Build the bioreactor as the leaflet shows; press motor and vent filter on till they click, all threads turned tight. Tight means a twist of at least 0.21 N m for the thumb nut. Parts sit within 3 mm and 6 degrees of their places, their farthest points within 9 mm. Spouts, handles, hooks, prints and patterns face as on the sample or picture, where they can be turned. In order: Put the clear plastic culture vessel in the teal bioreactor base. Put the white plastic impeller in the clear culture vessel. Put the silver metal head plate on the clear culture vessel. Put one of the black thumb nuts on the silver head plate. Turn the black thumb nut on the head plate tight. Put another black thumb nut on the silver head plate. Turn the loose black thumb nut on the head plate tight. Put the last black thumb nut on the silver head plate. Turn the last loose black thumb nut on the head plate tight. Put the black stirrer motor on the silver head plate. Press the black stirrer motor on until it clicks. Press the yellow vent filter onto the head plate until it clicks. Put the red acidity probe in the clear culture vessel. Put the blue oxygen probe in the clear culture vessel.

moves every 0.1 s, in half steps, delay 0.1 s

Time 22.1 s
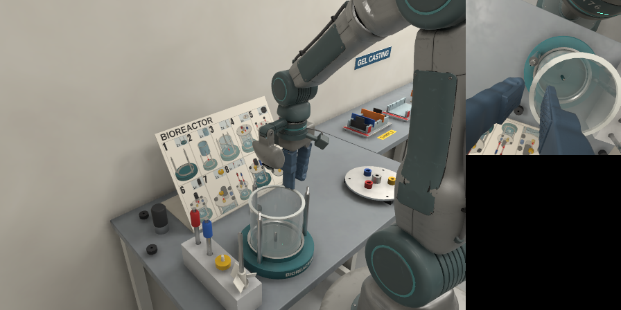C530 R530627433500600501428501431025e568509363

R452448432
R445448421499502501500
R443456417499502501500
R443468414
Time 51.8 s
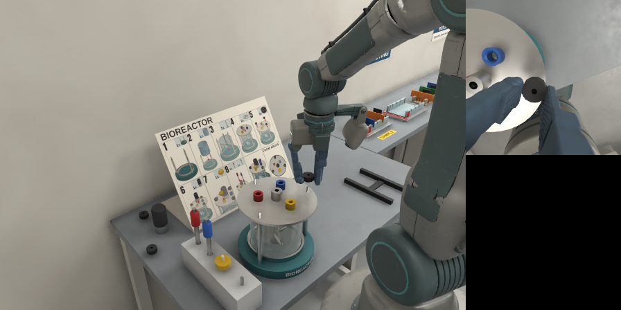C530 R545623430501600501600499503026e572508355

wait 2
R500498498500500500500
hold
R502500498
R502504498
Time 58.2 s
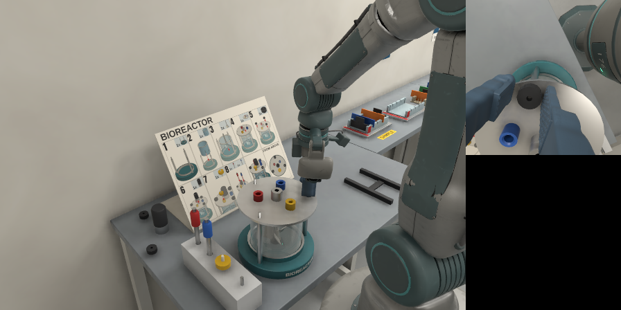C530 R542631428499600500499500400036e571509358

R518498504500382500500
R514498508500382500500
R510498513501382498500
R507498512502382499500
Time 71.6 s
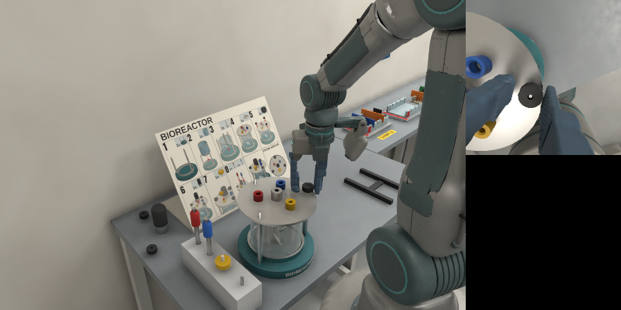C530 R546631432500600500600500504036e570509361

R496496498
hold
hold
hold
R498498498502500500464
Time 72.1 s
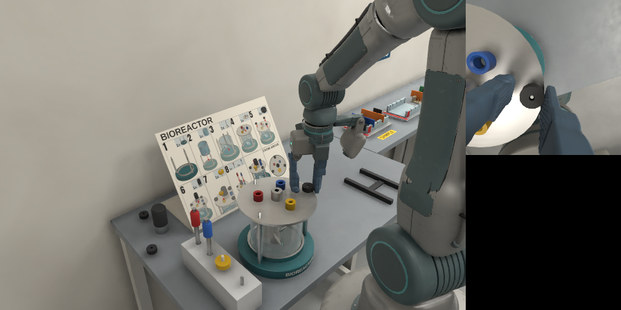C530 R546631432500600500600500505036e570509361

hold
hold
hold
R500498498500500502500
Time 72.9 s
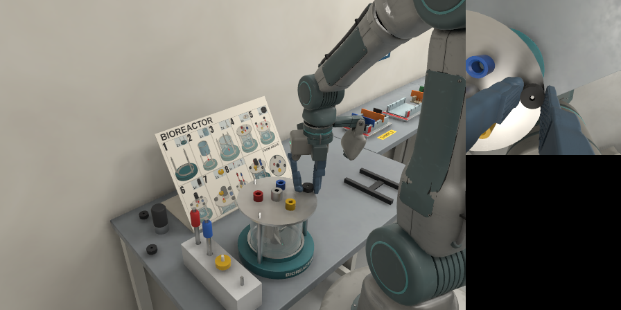C530 R545631432501600501598499480026e570509360

R493498485500616502500
R492498486501618502500
R489498488501618502500
R487498491500616503500
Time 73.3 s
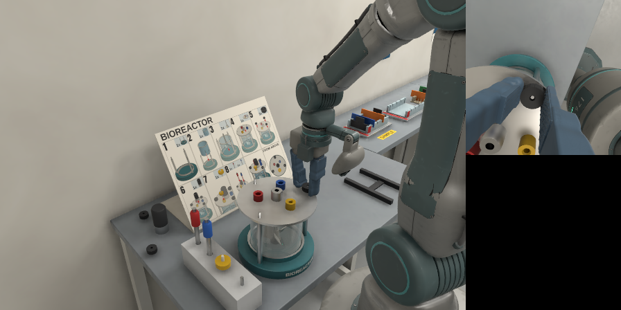C530 R544631429501600500547500412026e571509359

R488498493501616503500
R486498496501618502500
R486498499502618502500
R488498502502618502500
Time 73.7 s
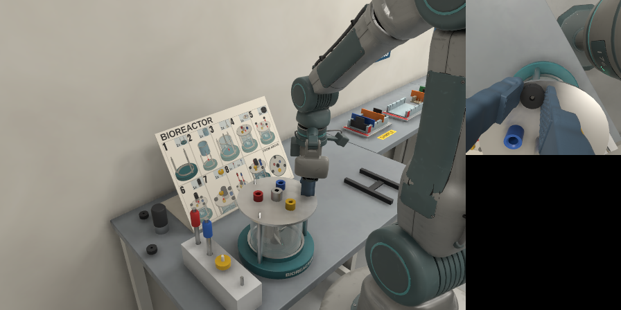C530 R541631429500600500462500408026e570509360

R489498505503618501500
R490498507503618500500
R495498509503618500500
R497498510503618499500
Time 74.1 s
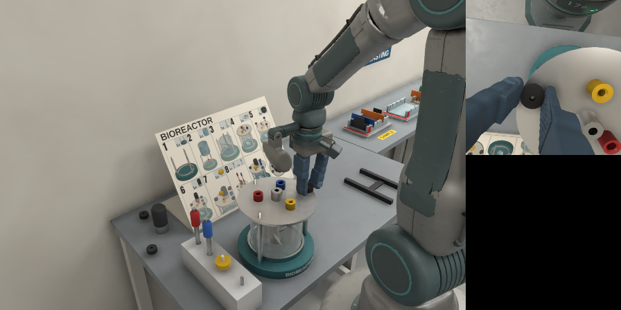C530 R539631431499600500404499471026e569509362

R499498510501618498500
R501498510500618500500
R505498509500618500500
R507498508500616500500
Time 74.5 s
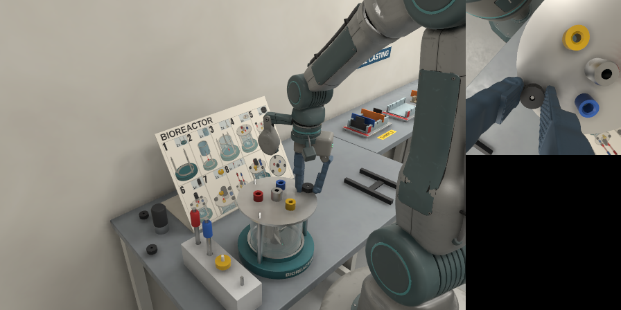C530 R539631434499600500417499556026e568509364

R511498505500618500500
R511498503500618500500
R512498500500618500500
R513498498500618500500
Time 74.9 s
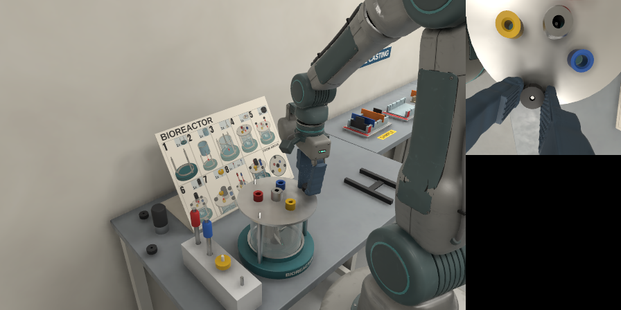C530 R542631436499600501490499600026e569509364

R513498495498618500500
R509498493500592500510
R504498494500544500500
hold
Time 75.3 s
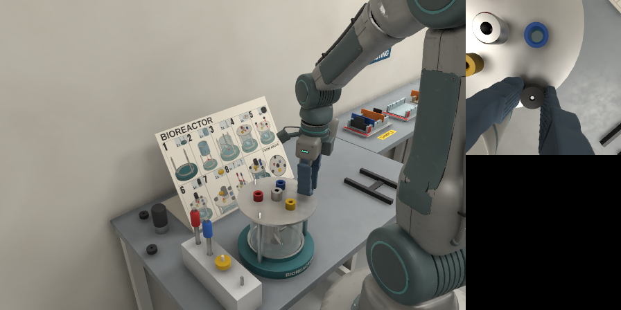C530 R544631435499600501551499586036e569509363

R500498496497500499500
R497498499499474498500
R492496502500426500500
R487496505500392500500
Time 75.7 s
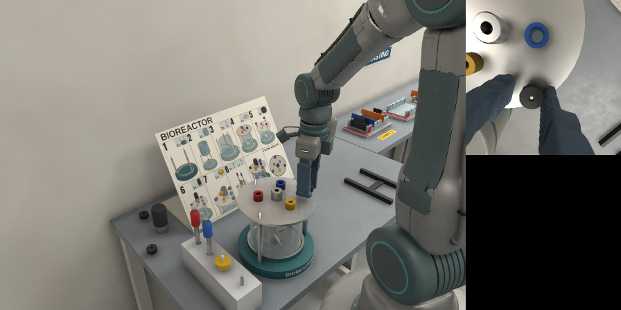C530 R543631436500600501529499596036e569509364

R485496500500382500500
R486498497500382500500
R485498492500382500500
R487498489500382500500
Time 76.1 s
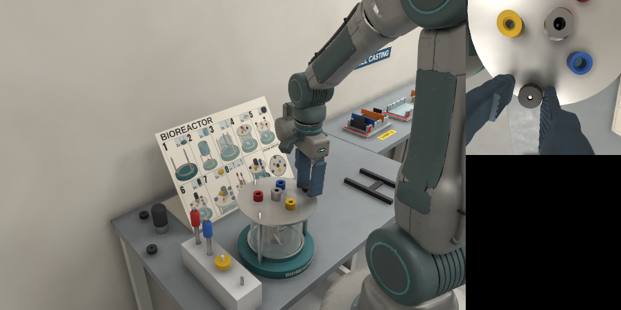C530 R540631436500600501444500583036e568509365

R490498486499382502500
R493498484499384501500
R496498481500384500500
R500498481500382500500
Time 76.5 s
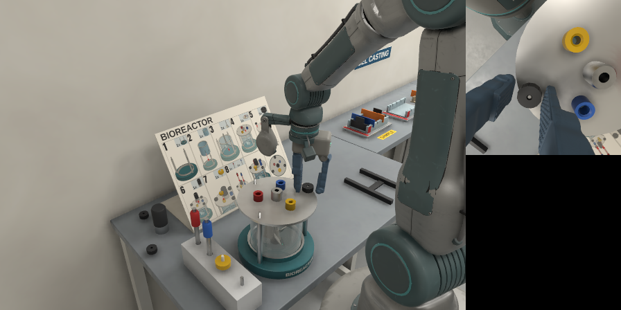C530 R538631433500600500402500521036e568509364

R504498481500382500500
R506498483500382500500
R510498484500384500500
R513498487500384500500
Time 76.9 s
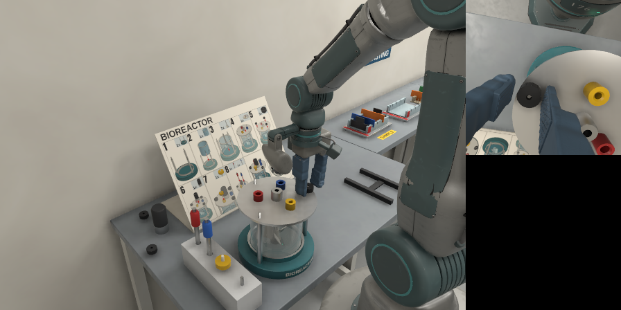C530 R539631429500600501429501429036e570509360

R516498490500382500500
R517498494500382500500
R518498496499382498500
R516498500500382498500
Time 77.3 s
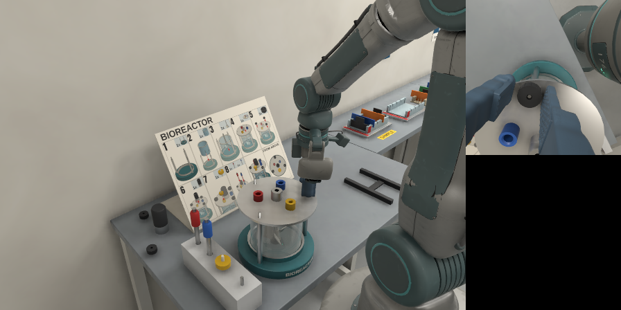C530 R542631428500600501510501401036e571508358

R516498504500382500500
R515498507500384500500
R513498510501384498500
R510498512501382499500
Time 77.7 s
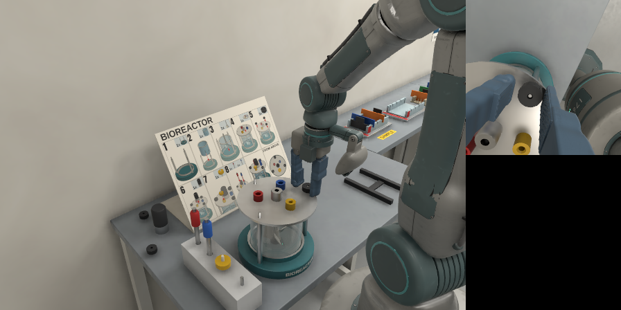C530 R545631430500600500583501444036e571509359

R506498513500382500500
R502498510500408500500
R497498505502456500500
R496498500502490500464
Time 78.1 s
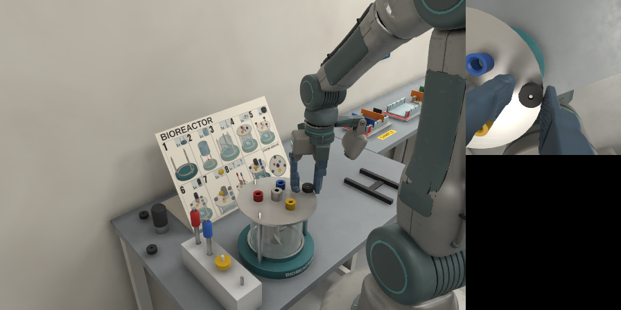C530 R546631432500600500600500505036e570509361

hold
hold
R498496498500500500500
R500498494500524502500
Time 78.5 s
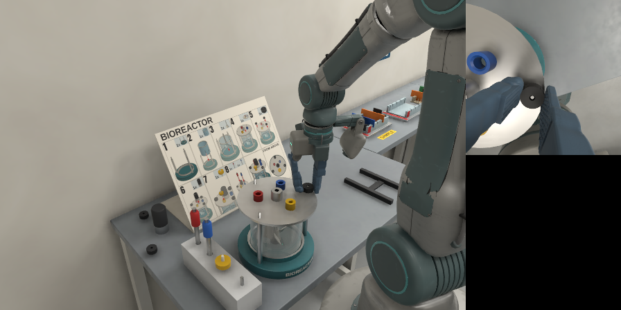C530 R545631432500600501600500505026e570509361

R498498490500570502500
R498498486500602502500
R495498485500612502500
R492498486501612502500
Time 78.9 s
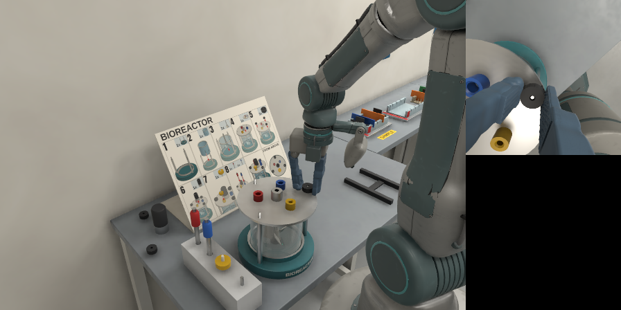C530 R545631430500600501582500443026e571509359

R490498490500610503500
R490498490500610503500
R488498493501612503500
R487498495501612503500
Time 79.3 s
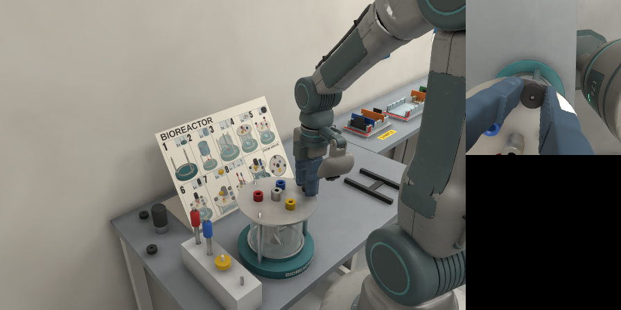C530 R542631429500600500513500401026e571509359

R488498498502612502500
R488496501500612502500
R489496503501612502500
R491496505501612502500
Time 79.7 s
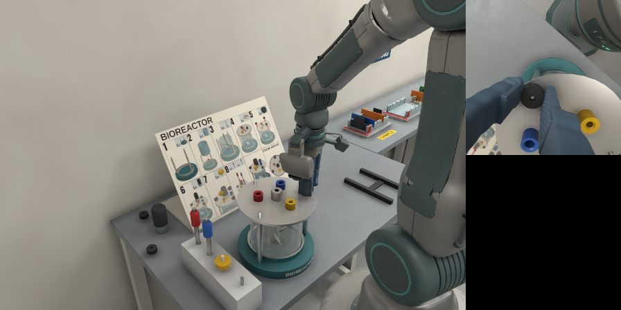C530 R540631430500600500435500424026e570509360

R492496507501612502500
R494498508500612500500
R498498510500612500500
R500496510502612500500
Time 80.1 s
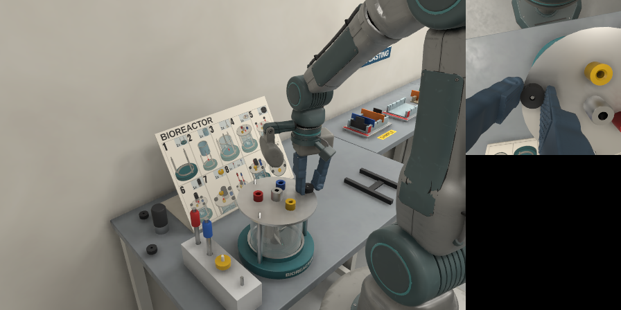C530 R539631432500600500400500498026e569509363

R502496508502612500500
R505498507500612500500
R508498508500612500500
R509498506500612500500
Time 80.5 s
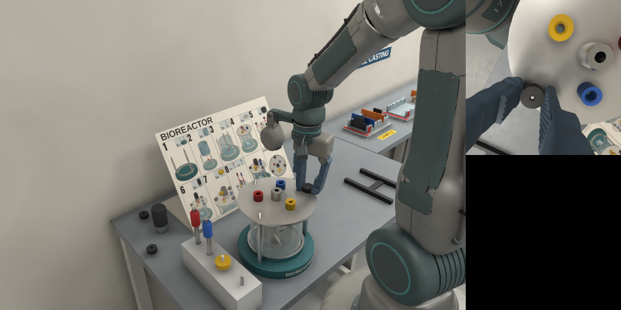C530 R540631435499600500424499566026e568509364

R511498502500614500500
R512498500500614500500
R511498498500614500500
R510498497498588498500
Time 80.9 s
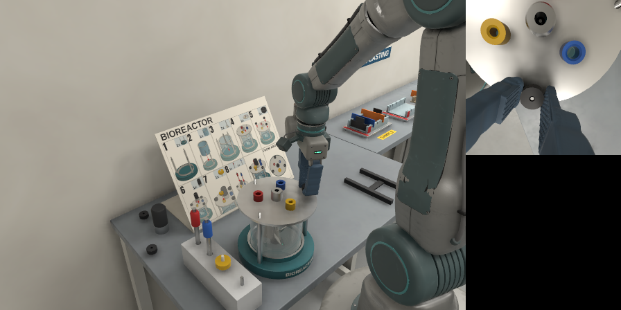C530 R542631436499600501509499600026e569509364

R508498495498544498500
hold
hold
R505496496500532500500
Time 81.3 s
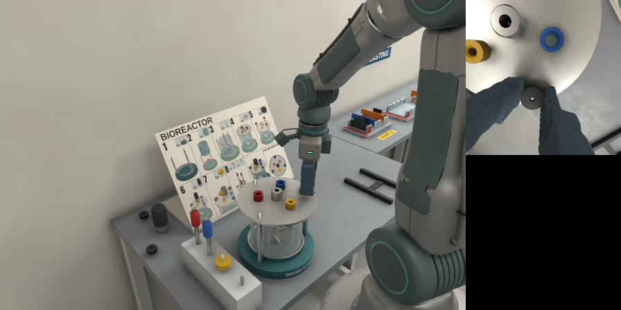C530 R543631436500600501526499597025e569509364

R507498494498556501500
R506498494498544501500
hold
R501498497500506500500
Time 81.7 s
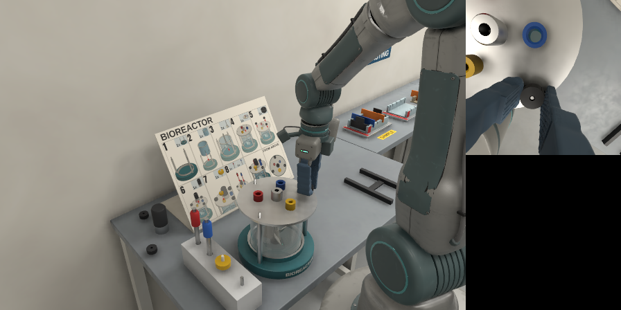C530 R544631435500600501550499586026e569509363

hold
hold
R501496497500504500510
hold
hold
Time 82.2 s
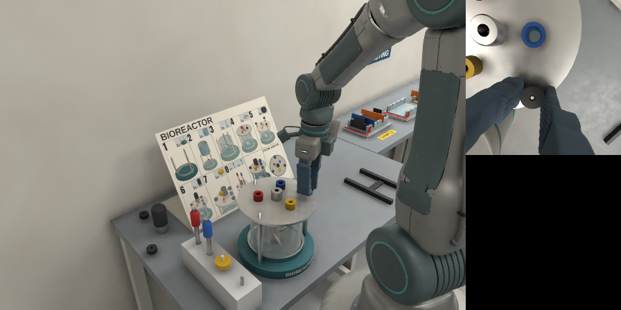C530 R544631435500600501551499586036e569509363

hold
R498498497500492500500
R494498501499452498500
R489498504500410500500
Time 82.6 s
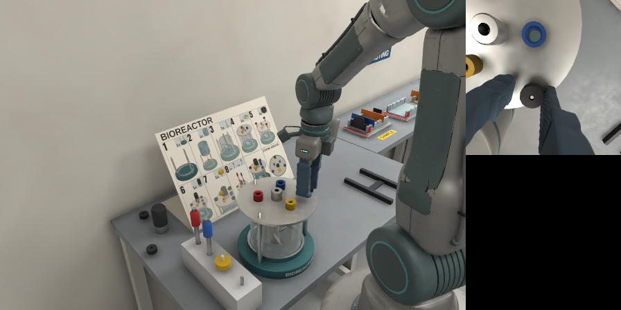C530 R543631435500600501539499592036e569509364

R484498504500390500500
R487498498500394500500
R494498494500434500500
R500498492500476500464
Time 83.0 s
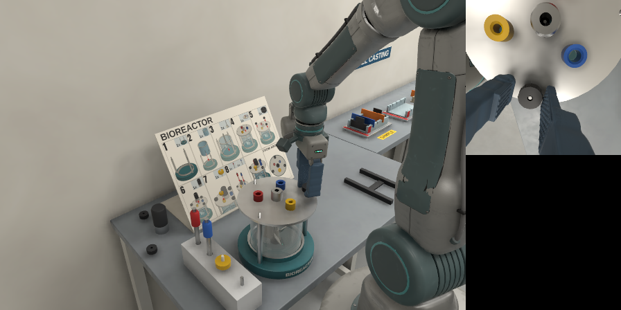C530 R541631436500600501471500596036e568509365

hold
hold
hold
hold
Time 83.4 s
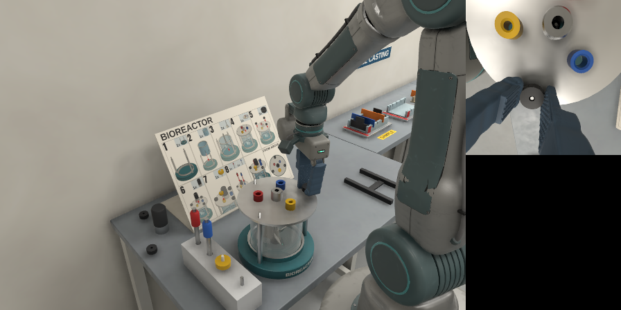C530 R541631435500600501469499595026e568509364

hold
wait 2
R505498497499544502500
R511498499499588502500
R515498497498606500500
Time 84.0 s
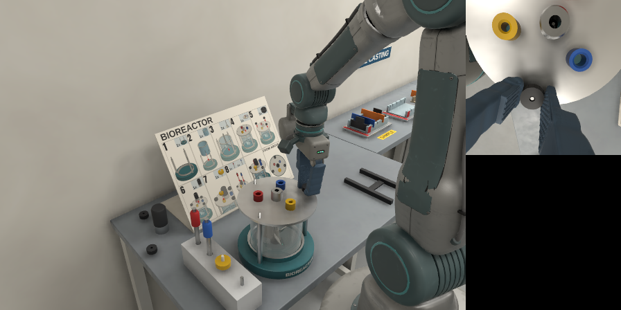C530 R541631436499600501489499599026e569509364

R514498494498602498500
R507498495498564498500
hold
R501498497500506500500
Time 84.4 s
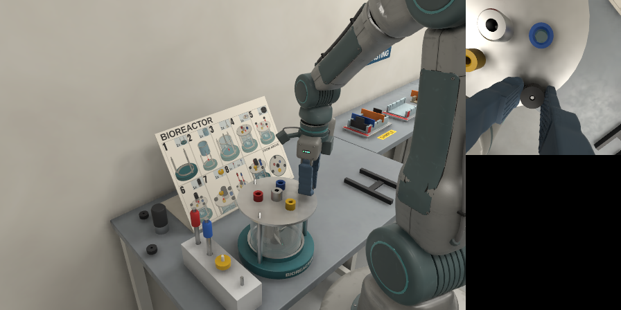C530 R543631435500600501544499590026e569509364

hold
hold
R501498497500504500510
hold
hold
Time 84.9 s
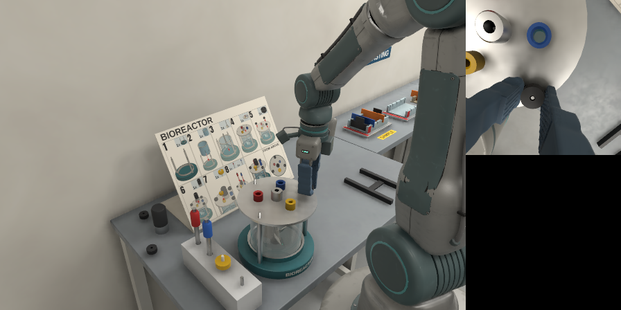C530 R544631435500600501544499590025e569509364

hold
R501496497
R502490499
R501480502500498500500
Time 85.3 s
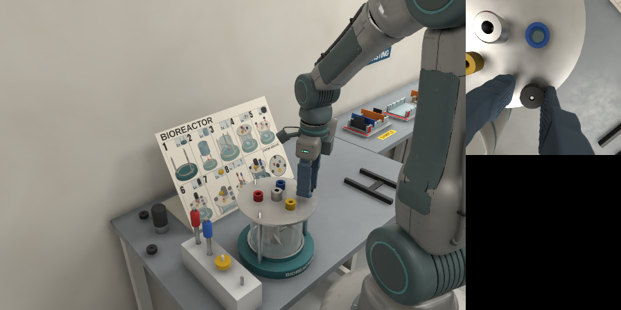C530 R544631435500600501546499589036e569509363

R500466500500492500503
R497456499500484500503
R487462495500466500503
R475474493500446500503
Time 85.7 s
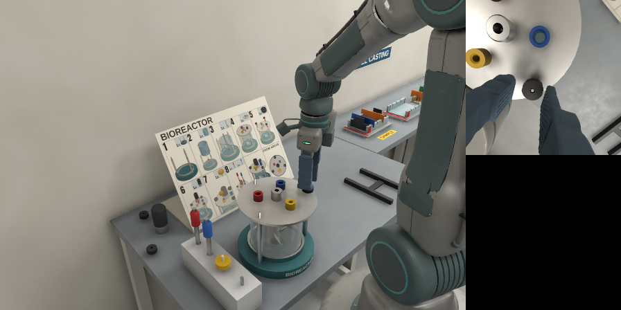C530 R543623436500600501537499593036e571509359

R452480489500432500503
R429482483500426500503
R410486477500430500500
R399492476500436502500
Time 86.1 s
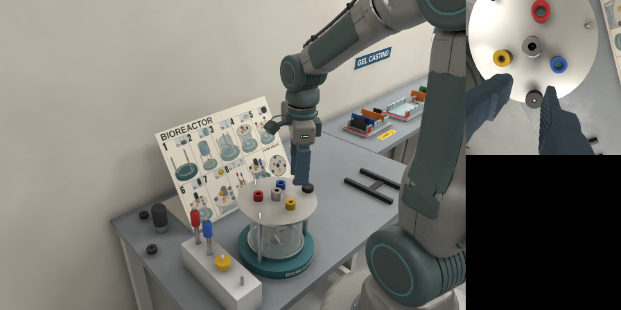C530 R531620433500600501487499599039e569509360

R394500478500440502500
R395506481499440502500
R395516484499436502500
R396524487499434502500
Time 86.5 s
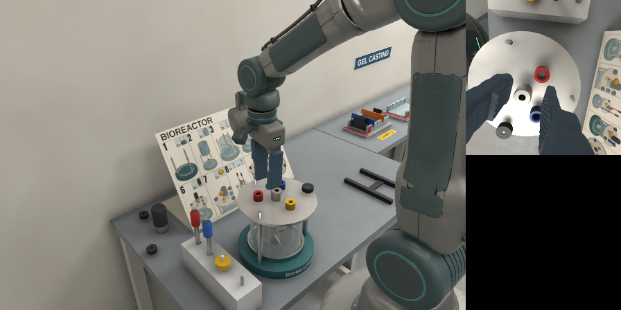C530 R511620429501600501449499586039e564509365

R398532491499432502500
R400538496499428501500
R403544499500426503500
R406546500499426503500
